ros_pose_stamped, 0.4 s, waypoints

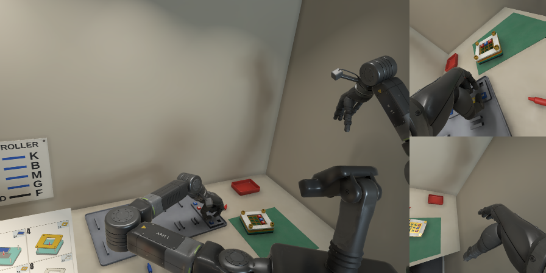R 545 -85 1293, 0 0 -100, 100 -1 0, 96, tips 15 -12 123, 21 106 124, 4 106 125, -13 107 122, -28 104 102. L 510 305 836, 4 -5 -100, -67 74 -7, 2, tips 18 -34 107, 19 -60 108, 6 -43 74, -10 -40 66, -21 -39 59. Base. Camera -459 280 1599, 92 8 -39, 14 -99 10
right_pose: {position: {x: 0.5449, y: -0.0851, z: 1.2935}, orientation: {x: 0.709, y: 0.705, z: 0.001, w: 0.001}}
right_gripper: {position: 0.0960}
right_thumb: {thumb_x: 0.0150, thumb_y: -0.0120, thumb_z: 0.1231}
right_index: {index_x: 0.0211, index_y: 0.1056, index_z: 0.1242}
right_middle: {middle_x: 0.0039, middle_y: 0.1063, middle_z: 0.1253}
right_ring: {ring_x: -0.0125, ring_y: 0.1067, ring_z: 0.1216}
right_little: {little_x: -0.0281, little_y: 0.1044, little_z: 0.1022}
left_pose: {position: {x: 0.5105, y: 0.3049, z: 0.8359}, orientation: {x: -0.362, y: 0.932, z: -0.032, w: 0.012}}
left_gripper: {position: 0.0021}
left_thumb: {thumb_x: 0.0177, thumb_y: -0.0344, thumb_z: 0.1066}
left_index: {index_x: 0.0186, index_y: -0.0596, index_z: 0.1075}
left_middle: {middle_x: 0.0064, middle_y: -0.0435, middle_z: 0.0741}
left_ring: {ring_x: -0.0099, ring_y: -0.0399, ring_z: 0.0659}
left_little: {little_x: -0.0212, little_y: -0.0394, little_z: 0.0595}
base: {forward: 0.0000, left: 0.0000, turn_left: 0.000}

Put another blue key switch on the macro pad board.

right_pose: {position: {x: 0.5451, y: -0.0851, z: 1.2934}, orientation: {x: 0.707, y: 0.707, z: -0.001, w: 0.000}}
left_pose: {position: {x: 0.5110, y: 0.3049, z: 0.8210}, orientation: {x: -0.358, y: 0.933, z: -0.030, w: 0.011}}
left_gripper: {position: 0.0018}
left_thumb: {thumb_x: 0.0177, thumb_y: -0.0354, thumb_z: 0.1056}
left_index: {index_x: 0.0188, index_y: -0.0586, index_z: 0.1082}
left_middle: {middle_x: 0.0064, middle_y: -0.0434, middle_z: 0.0736}
left_little: {little_x: -0.0216, little_y: -0.0395, little_z: 0.0589}
base: {forward: -0.0007, left: 0.0002, turn_left: 0.000}
